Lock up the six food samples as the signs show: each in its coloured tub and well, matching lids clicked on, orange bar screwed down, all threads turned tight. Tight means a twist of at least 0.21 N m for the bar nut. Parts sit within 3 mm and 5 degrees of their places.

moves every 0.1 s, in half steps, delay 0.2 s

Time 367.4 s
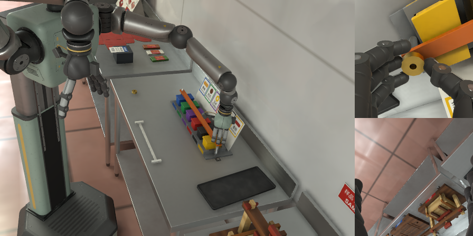C536 R448640452500600500549500587126t500425645i523574647m500574647r477574647e373573464 L573752564500600501550499586023t500520645i523488645m500479647r477488645e518648602

L498496493498620499500t500489496i500501500m500509497e499492492
L498496493500616500500m500510497r500501500
L495496493500616500500m500511497e499504489
L495496493497616500500i500501500e500502494
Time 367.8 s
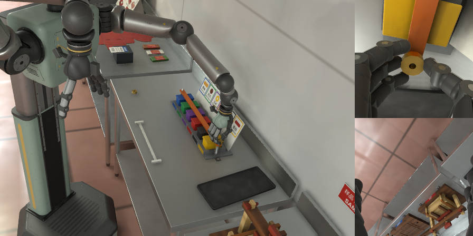C536 R448640452499600500549500587126t500425645i523574647m500574647r477574647e373573464 L574752564500600501598500518023t500519644i523487645m500479647r477488645e518644601

L494496495499612502500e496506492
L494496495500616500500e496506489
L494496495500614500500e498506490
Re507500498 L493496496500616500500e498504493
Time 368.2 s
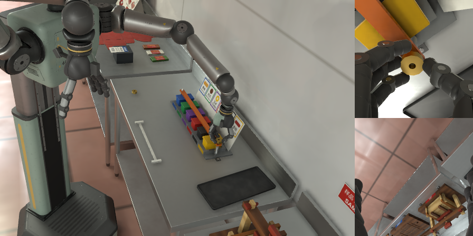C536 R448640452499600500549500587126t500425645i523574647m500574647r477574647e373573464 L574752563500600501584501446023t500519644i523488645m500479647r477488645e518644601

L493496496500614500500e499504492
L494498498500612500500e498504490
L494496500500614500500t500496499m500506499e498504493
L494496500499616502500t500501500m500501500
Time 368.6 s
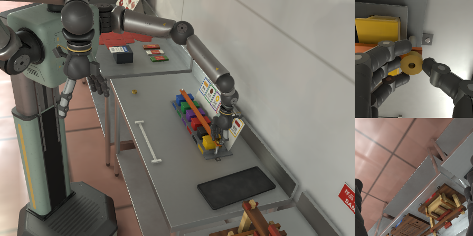C536 R448640452499600501549500587126t500425645i523574647m500574647r477574647e373573465 L574752563500600501515501401023t500518644i523488645m500478647r477488645e518644601

L496498502499572502500i500499500m500500499r500499500
L496498502498480499500t500501500
L497498500498412499500t500501500i500498500m500500499r500498500
L497500503500388500500t500502500i500498500m500499500r500498500
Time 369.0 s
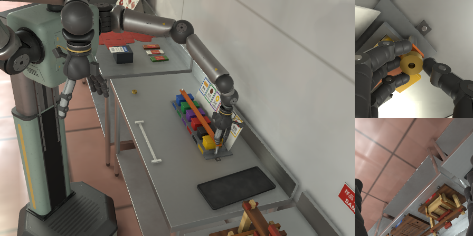C536 R448640452500600501549500587126t500425645i523574647m500574647r477574647e373573464 L574751562500600500464500407026t500520644i523488645m500476647r477488645e518643601

L497500503500384500500t500505500i500494500m500496500r500494500
L496498502500382500500t500508500i500490501m500495500r500490501
L496498502500382500500t500506500i500490501m500497499r500490501
L496498502500382500500t500503500i500493501m500500499r500492501
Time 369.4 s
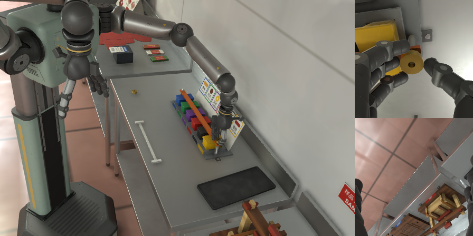C536 R448640452500600501549500587126t500425645i523574647m500574647r477574647e373573464 L574752563500600500538500407031t500523645i523484645m500474647r477484645e518649603

L497500503500380500500i500496501m500503500
L497498503500380500500
L496498502500384500500i500498501r500499501
L496498502500382500500
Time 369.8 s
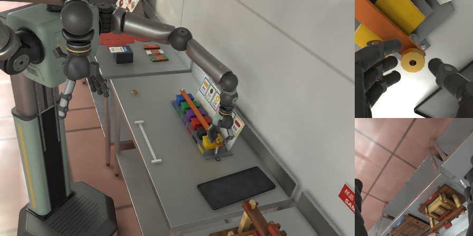C536 R448640452500600501549500587126t500425645i523574647m500574647r477574647e373573464 L574752563500600500596500471036t500527645i523476646m500473646r477476646e517654603

L496500502500382500500
L493500502500384500500
L495498503500382500500
L497496503500382500500
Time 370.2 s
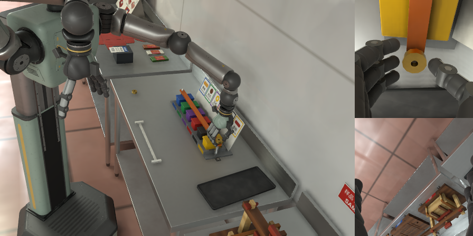C536 R448640452500600501549500587126t500425645i523574647m500574647r477574647e373573464 L574752563500600501583500556035t500527645i523475647m500474647r477475647e517658602

L496498502500382500500
L494500500500382500500
L494500500500384500500
L496498502500382500500
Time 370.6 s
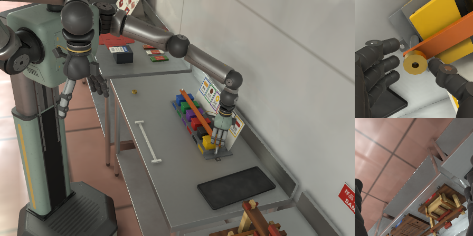C536 R448640452500600501549500587126t500425645i523574647m500574647r477574647e373573464 L574751563500600501508499600035t500527645i523475647m500474647r477475647e516661601

L496496502500382500500
L495498503500384500500
L493498502500382500500t500498500i500503500m500503500r500503500
L495498503500382500500t500496500i500505500m500505500r500505500
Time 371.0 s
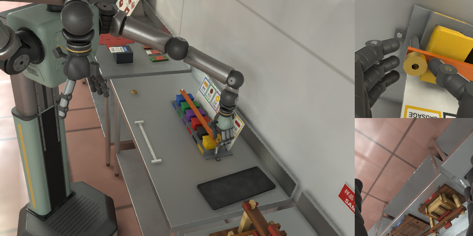C536 R448640452500600501549500587126t500425645i523574647m500574647r477574647e373573464 L574751562500600500428499569035t500527645i523475647m500474647r477475647e515663601

L496498502500400500500i500505500m500505500r500505500
L496498502501448498500t500496501i500505500m500505500r500505500
Lt500496501i500505500m500501500r500505500
L495498503500498500500t500496500
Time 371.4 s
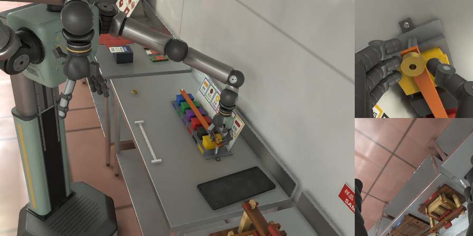C536 R448640452500600501549500587126t500425645i523574647m500574647r477574647e373573464 L574751562500600500400500499029t500524645i523479647m500478647r477479647e515665601

Lt500498499i500501499m500503499r500501499
Lt500494498i500502499m500507498r500502499
Lt500490496i500504498m500510497r500504498
L496498502500504500500t500489496i500505499r500505499
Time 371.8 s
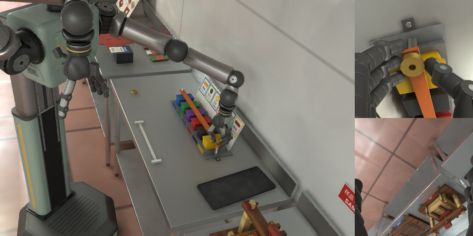C536 R448640452500600501549500587126t500425645i523574647m500574647r477574647e373573464 L574752562500600500400500497026t500521645i523483646m500477647r477483646e515665601

L496498505500540500500t500489496i500505499m500511497r500505499
L498496506498586499500
L500496506498612499500m500512497
L500496506500618500500t500489496
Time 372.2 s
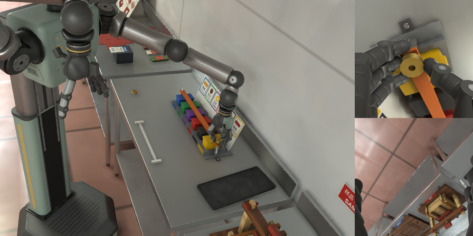C536 R447640452500600501549500587126t500425645i523574647m500574647r477574647e373573464 L573752562500600500404500528024t500520644i523488645m500478647r477488645e515665602

L502496504500618500500e502478486
L502496501498616499500
L502494501498618499500m500511497
L502496501498620499500
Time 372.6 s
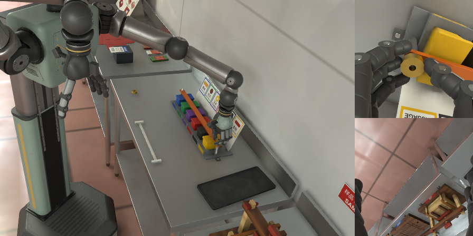C536 R447640452500600501549500587126t500425645i523574647m500574647r477574647e373573464 L573752563500600501471499596024t500520644i523489645m500478647r477489645e516662602

L503496500498618499500
L503494497498618499500e503474487
L501494496498618499500
L501494496498618499500
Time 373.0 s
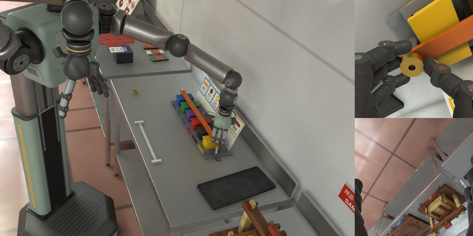C536 R448640452500600500549500587126t500425645i523574647m500574647r477574647e373573464 L573752564499600500546500589024t500520644i523489645m500478647r477489645e517658603

L500494494498620499500t500490497
L498494493498620499500e502474488
L497494495498618499500
L497494495498616499500t500491497m500511497
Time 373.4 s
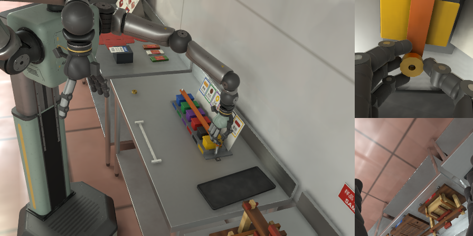C536 R448640452499600500549500587126t500425645i523574647m500574647r477574647e373573464 L574752564500600500600500510024t500520644i523489645m500478647r477489645e517653603

L495494493500614500500t500492497i500499500r500499500
L494494495500618500500m500510497
L494494495498618499500
L493494496498620499500
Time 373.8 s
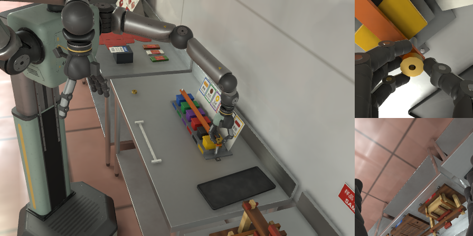C536 R448640452499600500549500587126t500425645i523574647m500574647r477574647e373573464 L574752564499600501580501440024t500520645i523488645m500478647r477488645e518649602

L494494498500620500500t500491497m500511497e497488485
L493494499500616500500m500510497e499496489
L494494500500614500500t500496499m500505499e499502492
L494494500500612500500t500501500m500500499
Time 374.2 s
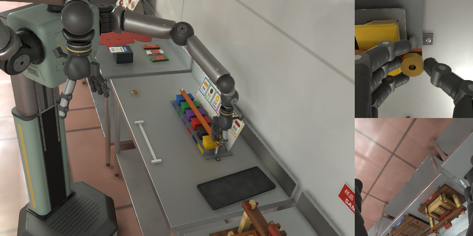C536 R448640452500600501549500587126t500425645i523574647m500574647r477574647e373573464 L574752563500600501494501400024t500520645i523488645m500478647r477488645e518645601

L495494503500562500500i500499500m500499500r500499500
L495494503500474500500m500499500
L497498503499410502500t500500499i500498500m500499500r500498500
L499500502500388500500t500501500i500497500m500499500r500497500
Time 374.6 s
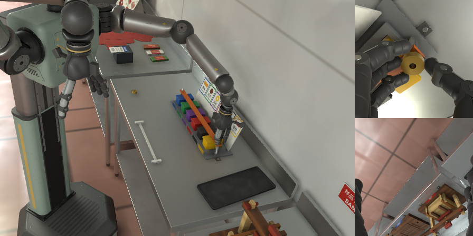C536 R447640452500600501549500587126t500425645i523574647m500574647r477574647e373573464 L574752563500600501469501405028t500522645i523487645m500476647r477488645e518644601

L499500502500380500500t500506500i500493501m500495500r500493501
L496498502500382500500t500507500i500490501m500496499r500490501
L495498503500382500500t500504500i500491501m500499499r500491501
L496498502500382500500
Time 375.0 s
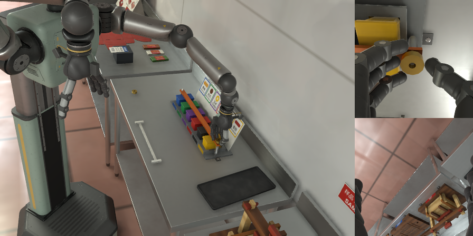C536 R448640452500600501549500587126t500425645i523574647m500574647r477574647e373573464 L574752563500600500552501415035t500526645i523481645m500473647r477482645e518650602

L496498502500382500500i500497501r500496501
L496500502500382500500i500498501
L496500502500382500500
L496498502500384500500
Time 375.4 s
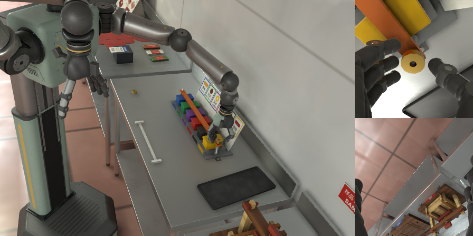C536 R448640452500600501549500587126t500425645i523574647m500574647r477574647e373573464 L574752563500600500600500498036t500527645i523475647m500474647r477475647e517655602

L496498502500382500500
L496498502500382500500
L493500502500382500500
L496498502500382500500
